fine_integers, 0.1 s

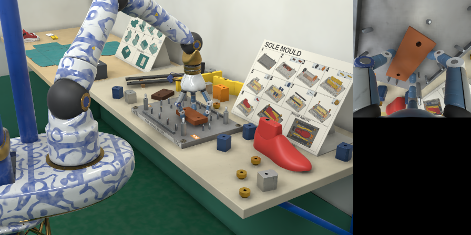R 499 245 869, 4 -1 -100, 97 23 3, 70, tips 0 -46 147, 35 22 147, -35 22 146. Base. Camera 3 -1143 1487, 27 88 -40, 95 -30 -1
49856,24453,86926,19248,24420,275,6962,0,-4593,14658,3467,2234,14653,-3468,2237,14642,0,0,0

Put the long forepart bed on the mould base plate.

49879,24364,85998,19213,24401,276,5369,0,-3893,14558,3067,1834,14553,-3068,1737,14542,0,0,0
